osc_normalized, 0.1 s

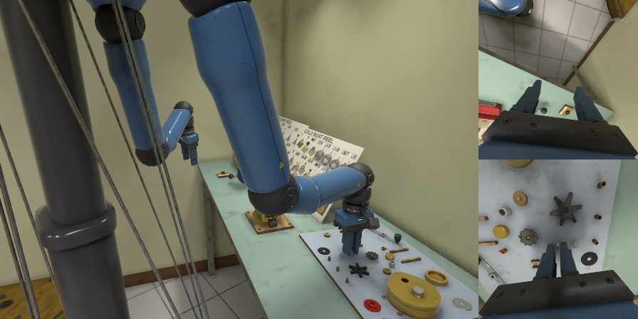R 509 -213 31, 0 0 -100, -94 34 0, 14. L 390 504 163, 11 10 -99, 2 99 10, 64. Base. Camera -166 -581 527, 58 76 -30, 79 -61 -3

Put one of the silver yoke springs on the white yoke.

[0.000, 0.000, 0.000, 0.000, 0.000, 0.000, 0.87, 0.000, 0.000, 0.000, 0.000, 0.000, 0.000, -0.37, 0.000, 0.000, 0.000]
